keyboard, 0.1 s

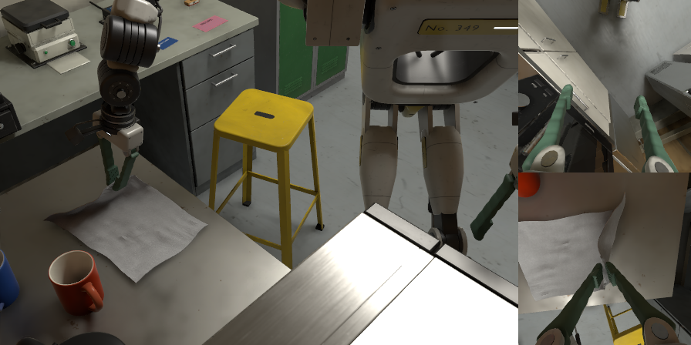R -314 767 846, -19 98 -3, -78 -14 61, 2. L 413 647 587, 0 100 0, 100 0 -3, 124. Camera 1701, -1 66 75, 100 1 0

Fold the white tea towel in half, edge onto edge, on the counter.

R> d5 f1 s5 i1 q4 j1
